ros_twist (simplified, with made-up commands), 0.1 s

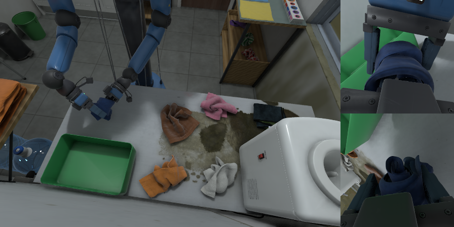R 527 4 869, 16 61 -77, -48 -63 -60, 78. L 519 1 880, 86 -47 -20, -48 -64 -60, 10. Base. Camera 824 367 1540, -45 -5 -89, -14 99 2

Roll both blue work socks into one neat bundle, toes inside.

right_twist: {linear: {x: 0.000, y: 0.000, z: 0.000}, angular: {x: 0.00, y: 0.00, z: 0.00}}
right_gripper: {position: 0.075}
left_twist: {linear: {x: 0.000, y: 0.000, z: 0.000}, angular: {x: 0.00, y: 0.00, z: 0.00}}
left_gripper: {position: 0.005}
cmd_vel: {linear: {x: 0.000, y: 0.000}, angular: {z: 0.00}}
